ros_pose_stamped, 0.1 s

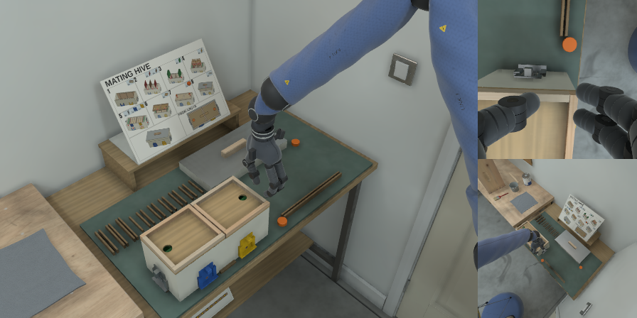R 281 -846 214, -2 4 -100, -23 97 5, 36, tips 0 -30 177, 15 29 178, -15 29 178. Base. Camera 818 -18 1189, -36 -65 -66, -87 49 -1
pose: {position: {x: 0.2814, y: -0.8462, z: 0.2140}, orientation: {x: 0.118, y: -0.993, z: -0.022, w: 0.005}}
gripper: {position: 0.0364}
thumb: {thumb_x: 0.0000, thumb_y: -0.0302, thumb_z: 0.1768}
index: {index_x: 0.0152, index_y: 0.0287, index_z: 0.1782}
middle: {middle_x: -0.0152, middle_y: 0.0286, middle_z: 0.1780}
base: {forward: 0.0000, left: 0.0000, turn_left: 0.000}

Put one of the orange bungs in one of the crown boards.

pose: {position: {x: 0.2417, y: -0.8377, z: 0.1897}, orientation: {x: 0.118, y: -0.993, z: -0.011, w: 0.004}}
gripper: {position: 0.0362}
thumb: {thumb_x: 0.0000, thumb_y: -0.0303, thumb_z: 0.1767}
index: {index_x: 0.0152, index_y: 0.0288, index_z: 0.1782}
middle: {middle_x: -0.0152, middle_y: 0.0287, middle_z: 0.1780}
